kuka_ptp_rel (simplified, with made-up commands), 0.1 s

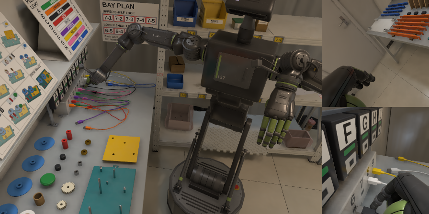R joints 62 95 -109 74 -129 67 -5, 153 -816 47, 16 -55 -82, -92 -38 7, 2, tips 16 34 124, 16 58 125, 6 45 63, -10 43 56, -22 42 51. L joints 103 49 -70 115 76 -98 63, 461 177 372, 0 0 -100, -100 0 0, 96, tips 15 12 123, 21 -106 124, 4 -106 125, -13 -107 122, -28 -104 102. Torso joints 455. Base. Camera 1153 124 889, -73 -32 -60, -44 90 6

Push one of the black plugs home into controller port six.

R: PTP_REL {A1 0.03, A2 0.24, A3 0.04, A4 -0.19, A5 0.38, A6 -0.98, A7 -0.43}
R: GRIP(0.3)
